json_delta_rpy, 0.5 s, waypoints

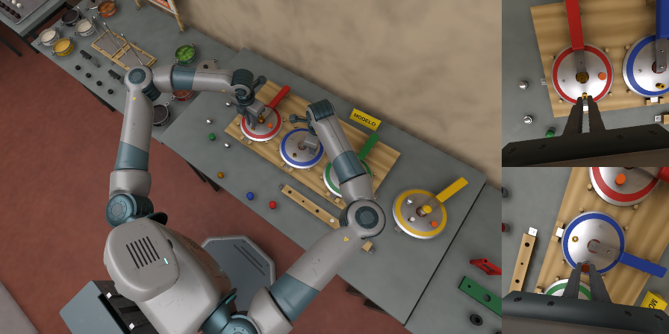R 685 1 931, 0 0 -100, 95 30 0, 19. L 613 265 941, 0 -1 -100, 10 -100 1, 12. Base. Camera 254 -238 1961, 19 34 -92, 68 -72 -12

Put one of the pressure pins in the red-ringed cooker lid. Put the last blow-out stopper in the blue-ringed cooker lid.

{"right": {"position": {"x": 1.0, "y": -0.1, "z": -13.4}, "grip": 0.00}, "left": {"position": {"x": 0.0, "y": 1.0, "z": -12.2}, "rotation": {"roll": 0.1, "pitch": -0.1, "yaw": 0.0}, "grip": 0.00}, "base": {"forward": -0.2, "left": 0.0, "turn_left": 0.0}}
